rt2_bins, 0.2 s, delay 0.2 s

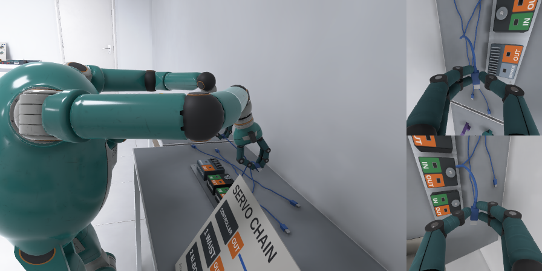R 578 -146 194, 38 1 -92, 92 1 38, 9, tips 0 -13 144, 12 12 145, -12 13 145. L 578 149 188, 38 1 -93, -93 1 -38, 8, tips 0 16 145, 12 -9 146, -12 -9 146. Base. Camera 159 -888 582, 29 90 -34, 96 -29 5

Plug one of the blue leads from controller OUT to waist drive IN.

0 128 128 128 128 128 128 255 128 128 128 128 128 128 128 128 128 128 128 128 128 128 128 255 128 128 128 128 128 128 128 128 128 110 126 128
